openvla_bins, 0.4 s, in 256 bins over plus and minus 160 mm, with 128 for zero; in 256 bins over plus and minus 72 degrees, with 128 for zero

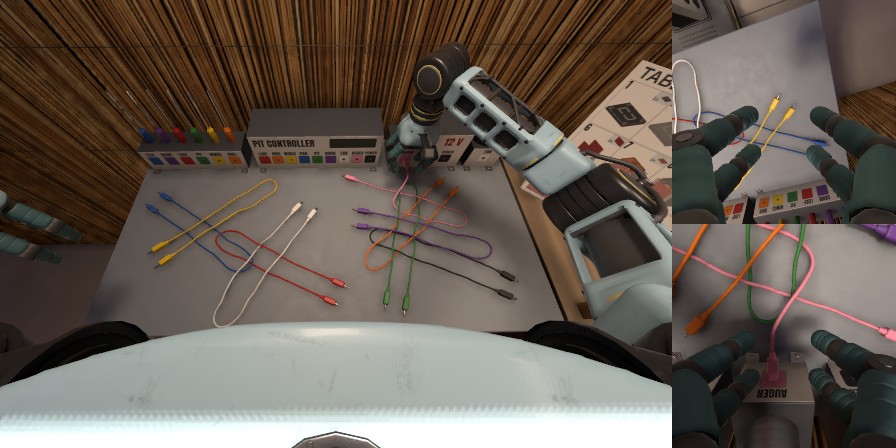R 174 -151 602, 0 46 89, -100 1 0, 42, tips 19 -29 131, 19 29 131, -19 30 131, -19 -29 131. L -421 23 355, 0 45 89, -95 -27 13, 40, tips 19 28 131, 19 -28 131, -19 -28 131, -19 28 131. Base. Head 0 63. Camera 543, 0 -45 -89

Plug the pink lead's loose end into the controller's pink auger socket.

65 135 119 128 128 128 92 128 128 128 128 127 128 128 128 128 128 129 128 128 128 128 128 128 128 91 128 128 128 128 128 128 128 128 128 128 128 128 128 128 128 128 128
